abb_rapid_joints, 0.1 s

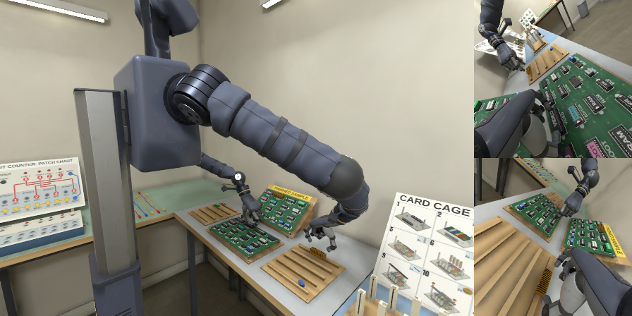R joints 47 44 -74 61 112 -58 -94, 509 -267 46, 1 0 -100, 0 100 0, 40, tips 15 9 115, 15 84 116, 7 44 75, -10 40 66, -21 39 60. L joints 45 30 -84 79 86 -40 -54, 444 46 24, 0 0 -100, -1 100 0, 29, tips 16 -18 107, 16 -78 108, 6 -45 63, -10 -42 56, -22 -42 51. Torso joints 862. Base. Camera -169 -650 506, 60 78 -18, 79 -61 0
T_ROB_R: MoveAbsJ [46.9,43.7,-73.8,61.3,111.9,-57.8,-94.0], vmax, fine, tool0;
T_ROB_R: g_MoveTo 39.7;
T_ROB_R: Set_thumb [14.9,9.4,115.4];
T_ROB_R: Set_index [15.1,84.3,116.2];
T_ROB_R: Set_middle [6.5,43.9,74.5];
T_ROB_R: Set_ring [-10.0,39.8,66.2];
T_ROB_R: Set_little [-21.4,39.1,60.0];
T_ROB_L: MoveAbsJ [45.3,29.7,-84.0,79.1,85.6,-40.2,-54.2], vmax, fine, tool0;
T_ROB_L: g_MoveTo 28.5;
T_ROB_L: Set_thumb [16.5,-18.0,107.0];
T_ROB_L: Set_index [16.0,-77.7,107.9];
T_ROB_L: Set_middle [6.3,-45.2,63.2];
T_ROB_L: Set_ring [-10.1,-42.3,56.2];
T_ROB_L: Set_little [-22.1,-41.5,50.9];
Set_torso [861.7];
Set_base [0.0,0.0,0.0];

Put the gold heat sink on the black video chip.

T_ROB_R: MoveAbsJ [47.0,43.7,-73.8,61.4,111.8,-57.9,-93.8], vmax, fine, tool0;
T_ROB_R: g_MoveTo 40.0;
T_ROB_R: Set_thumb [15.5,9.1,115.2];
T_ROB_R: Set_index [15.3,84.7,116.5];
T_ROB_R: Set_middle [6.6,43.9,74.6];
T_ROB_R: Set_little [-21.1,39.1,60.1];
T_ROB_L: MoveAbsJ [45.2,29.9,-84.0,79.2,85.5,-40.1,-54.3], vmax, fine, tool0;
T_ROB_L: g_MoveTo 13.0;
T_ROB_L: Set_thumb [16.4,-24.3,105.0];
T_ROB_L: Set_index [17.2,-69.2,105.8];
T_ROB_L: Set_middle [6.3,-45.2,63.1];
T_ROB_L: Set_ring [-10.2,-42.5,56.0];
T_ROB_L: Set_little [-21.8,-41.5,50.8];
Set_base [0.1,0.0,0.0];
